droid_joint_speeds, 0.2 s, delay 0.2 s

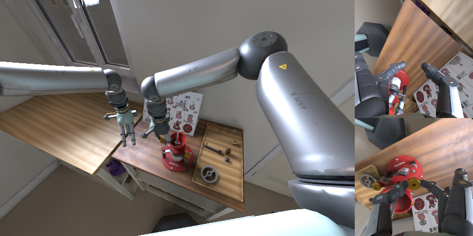R joints 112 5 -114 97 -66 19 139, 487 21 193, -1 -1 -100, 73 68 -1, 22, tips 0 -21 144, 23 89 140, 0 19 146, -23 78 144. L joints 114 26 -127 92 -63 20 -24, 582 187 184, 1 0 -100, 100 3 1, 32, tips 0 26 145, 23 -102 129, 0 -24 147, -23 -102 129. Torso joints 829. Base. Camera 138 -10 698, 70 -9 -71, -13 -99 0

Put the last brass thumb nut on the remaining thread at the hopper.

[-0.06, 0.00, -0.03, -0.01, 0.02, -0.06, 0.00, 0.94, 0.000, 0.000, 0.000, 0.000, 0.000, 0.000, 0.000, 0.000, 0.000, 0.000, 0.000, 0.000, 0.00, 0.00, 0.00, 0.00, 0.00, 0.00, 0.00, 0.74, 0.000, 0.000, 0.000, 0.000, 0.000, 0.000, 0.000, 0.000, 0.000, 0.000, 0.000, 0.000, 0.000, 0.000, 0.000, 0.00]
